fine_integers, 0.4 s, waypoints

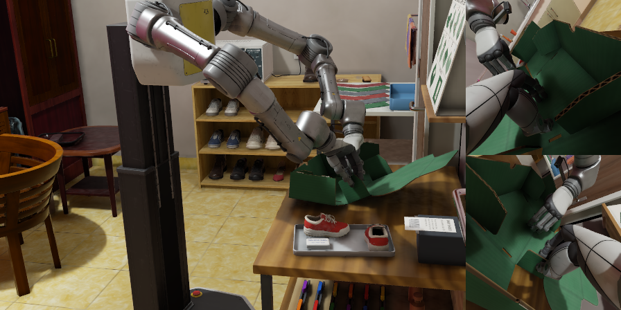R 627 -58 74, 47 -3 -88, 13 99 3, 0, tips 17 42 134, 24 56 135, 6 57 134, -11 58 130. L 595 94 19, 26 -6 -96, 4 100 -5, 46, tips 14 -20 133, 25 -82 135, 6 -82 135, -11 -84 131. Base. Camera 1005 -1644 673, -41 86 -30, 91 42 -5
62678,-5847,7412,1791,26499,-16,0,1715,4200,13392,2445,5592,13509,581,5730,13422,-1141,5774,13031,59518,9421,1907,441,28721,-852,4559,1370,-2023,13291,2515,-8220,13458,599,-8185,13477,-1123,-8424,13130,0,0,0

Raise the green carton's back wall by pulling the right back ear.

59666,-5348,6458,897,23770,-578,0,1814,5880,12773,2253,4594,13080,573,5431,13272,-1135,5667,12989,59234,9552,-100,421,28832,-1086,4582,1363,-2083,13394,2515,-8220,13558,599,-8285,13577,-1126,-8408,13127,-5,22,9
